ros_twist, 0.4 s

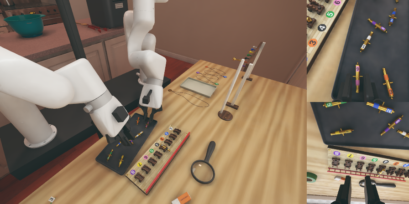R 426 -113 124, 44 17 -88, -37 93 0, 20. L 350 63 42, 29 -53 -80, -88 -47 0, 18. Camera 706 -270 545, -53 55 -65, 71 70 1

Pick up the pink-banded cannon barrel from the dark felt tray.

right_twist: {linear: {x: 0.000, y: 0.000, z: 0.000}, angular: {x: 0.00, y: 0.00, z: 0.00}}
right_gripper: {position: 0.020}
left_twist: {linear: {x: 0.000, y: 0.000, z: -0.021}, angular: {x: 0.00, y: 0.00, z: 0.00}}
left_gripper: {position: 0.018}
